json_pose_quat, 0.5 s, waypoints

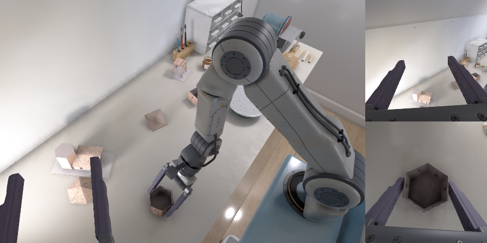R 593 -5 791, 14 57 -81, 97 -25 -1, 80. L 615 185 1236, 80 -60 -7, -60 -80 4, 80. Camera 434 219 1530, 31 -54 -78, -80 -59 10
{"right": {"position": [0.593, -0.005, 0.791], "rotation": [0.194, -0.752, -0.582, -0.244], "gripper": 0.080}, "left": {"position": [0.615, 0.185, 1.236], "rotation": [0.227, 0.698, -0.218, 0.643], "gripper": 0.080}}

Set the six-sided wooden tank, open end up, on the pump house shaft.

{"right": {"position": [0.594, -0.002, 0.783], "rotation": [0.193, -0.752, -0.582, -0.244]}, "left": {"position": [0.615, 0.185, 1.237]}}
